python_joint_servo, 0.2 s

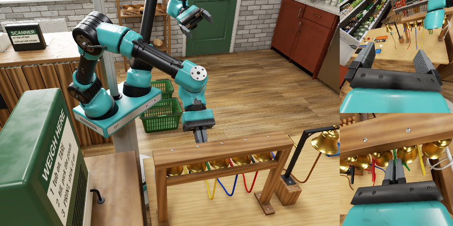R joints -8 35 80 97 -53 90, 754 -289 1104, 61 -56 -56, -67 -74 0, 4. L joints -30 -4 114 86 -10 49, 490 88 1325, 90 -40 -20, -44 -76 -48, 94. Camera 1001 -766 1619, -49 63 -60, 79 61 -1
right.servo_j([-0.135, 0.607, 1.391, 1.691, -0.921, 1.579])
right.gripper.move(0.004)
left.servo_j([-0.516, -0.075, 1.992, 1.501, -0.180, 0.855])
left.gripper.move(0.094)

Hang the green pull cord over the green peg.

right.servo_j([-0.158, 0.658, 1.339, 1.684, -0.940, 1.594])
right.gripper.move(0.000)
left.servo_j([-0.516, -0.075, 1.992, 1.501, -0.179, 0.855])
